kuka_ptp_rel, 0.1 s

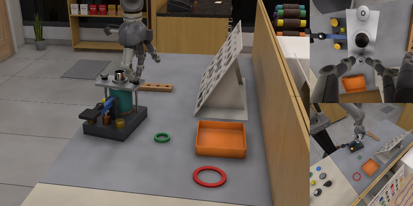R joints -17 35 12 93 -24 60 -59, 590 264 186, 1 2 -100, 26 96 2, 27, tips 0 -28 176, 30 122 160, 0 22 178, -30 123 159. Torso joints 853. Base. Camera 812 -893 625, -12 90 -42, 99 13 -2

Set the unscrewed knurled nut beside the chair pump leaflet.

GRIP(9.4)
SET_thumb({thumb_x 0.0, thumb_y 3.1, thumb_z -1.0})
SET_index({index_x 0.0, index_y -4.2, index_z 3.2})
SET_middle({middle_x 0.0, middle_y -2.9, middle_z -1.3})
SET_ring({ring_x 0.0, ring_y -3.9, ring_z 2.8})
